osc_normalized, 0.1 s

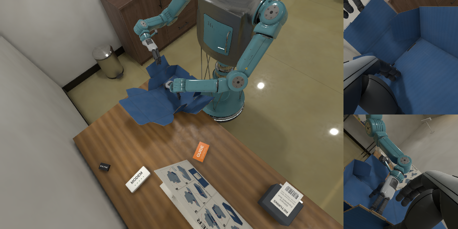R 443 -188 156, 20 43 -88, 22 86 47, 50, tips 15 10 125, 21 75 126, 4 75 125. L 481 -27 15, 1 -2 -100, 1 100 -2, 96, tips 16 9 123, 22 -106 124, 4 -106 125. Base. Camera 821 547 960, -21 -43 -88, -74 66 -14

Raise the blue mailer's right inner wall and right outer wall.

[0.075, 0.031, -0.016, -0.092, 0.010, 0.055, 0.77, 0.006, 0.088, -0.031, -0.006, -0.054, -0.017, 0.000, -0.028, -0.013, 0.000, 0.000, 0.000, 0.000, 0.000, 0.000, -1.00, 0.000, 0.000, 0.000, 0.000, 0.000, 0.000, 0.000, 0.000, 0.000, 0.000, 0.000, 0.000]
